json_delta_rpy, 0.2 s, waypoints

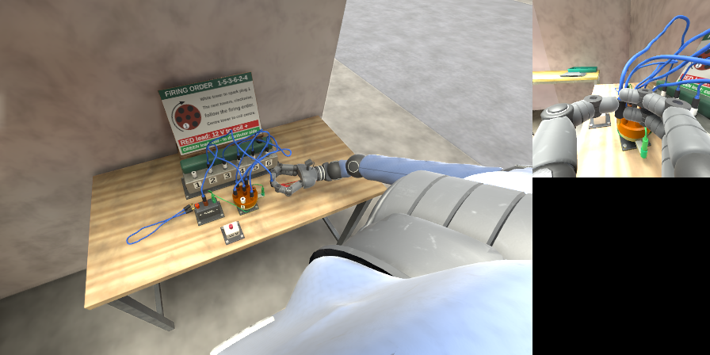R 554 -430 187, 45 89 -1, 89 -45 -6, 3, tips 0 -15 159, 15 6 162, -15 14 161. Base. Head -38 50. Camera 113 -59 900, 51 -40 -77, -62 -78 0

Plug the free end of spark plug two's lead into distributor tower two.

{"arm": {"position": {"x": 25.1, "y": -3.7, "z": -21.1}, "rotation": {"roll": -1.3, "pitch": 1.3, "yaw": -2.5}, "grip": 0.00, "thumb": {"thumb_x": 0.0, "thumb_y": 17.7, "thumb_z": -10.8}, "index": {"index_x": 0.0, "index_y": -16.1, "index_z": -10.7}, "middle": {"middle_x": 0.0, "middle_y": -15.9, "middle_z": -9.0}}, "base": {"forward": -0.1, "left": 0.0, "turn_left": 0.0}, "head": {"pan": 0.2, "tilt": 0.1}}
